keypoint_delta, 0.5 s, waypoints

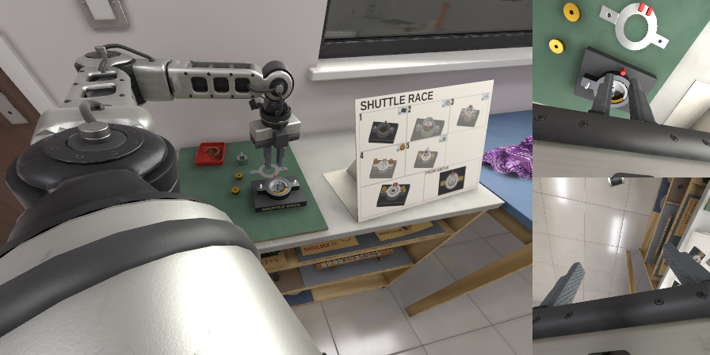R 299 78 -24, 0 100 0, -57 0 82, 110. L 21 350 414, 0 100 0, 94 0 35, 22. Base. Head 55 45. Camera 450, 0 70 71, 100 0 0

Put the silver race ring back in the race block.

R500500499 L491500550492500460504500540 B500500500
